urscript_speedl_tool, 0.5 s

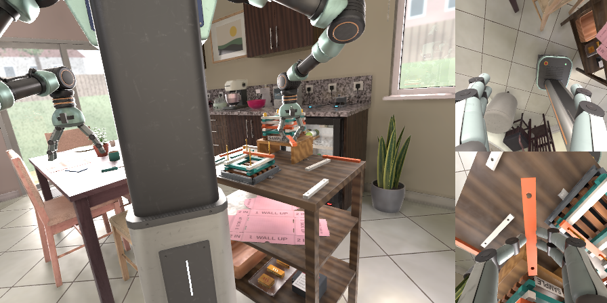R 247 236 1022, 0 100 0, -100 0 7, 13, tips 0 -15 145, 12 15 146, -12 15 147. L -514 163 784, 0 100 0, 97 0 25, 126, tips 0 75 145, 12 -74 147, -12 -74 147. Base. Camera 385, -2 26 97, 100 9 0

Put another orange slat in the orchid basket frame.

speedl(in_tool([0.025, 0.215, -0.064, 0.01, 0.00, -0.79]), a=5) # right
rq_move(254) # right
set_thumb([0.000, 0.000, 0.000]) # right
set_index([0.000, 0.000, 0.000]) # right
set_middle([0.000, 0.000, 0.000]) # right
speedl(in_tool([0.000, 0.000, 0.000, 0.00, 0.00, 0.00]), a=5) # left
rq_move(0) # left
set_thumb([0.000, 0.000, 0.000]) # left
set_index([0.000, 0.000, 0.000]) # left
set_middle([0.000, 0.000, 0.000]) # left
set_base([0.000, 0.000, 0.000])
